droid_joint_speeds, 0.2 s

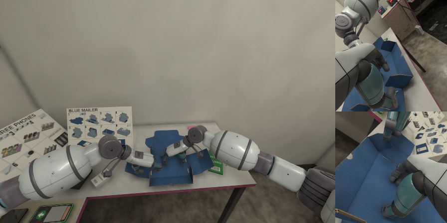R joints 74 38 -69 94 84 -58 -45, 679 -45 24, 8 0 -100, 4 100 1, 69, tips 22 15 154, 30 105 155, 6 105 154. L joints 63 52 -59 115 82 -52 -41, 585 92 76, 16 -11 -98, -7 99 -12, 27, tips 19 -26 136, 24 -94 139, 9 -54 93. Torso joints 502. Base. Head -1 31. Camera 185 -1 674, 86 -1 -51, -1 -100 0

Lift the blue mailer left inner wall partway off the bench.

[0.00, 0.00, 0.00, 0.01, 0.00, 0.00, 0.00, 0.33, 0.000, -0.010, -0.001, 0.000, 0.000, 0.000, 0.000, 0.000, 0.000, 0.14, 0.06, 0.20, -0.34, 0.70, -0.27, -0.40, 0.74, 0.005, 0.007, 0.002, 0.000, 0.000, 0.000, -0.005, -0.001, 0.000, 0.000, 0.000, 0.000, 0.00, 0.00, 0.00]
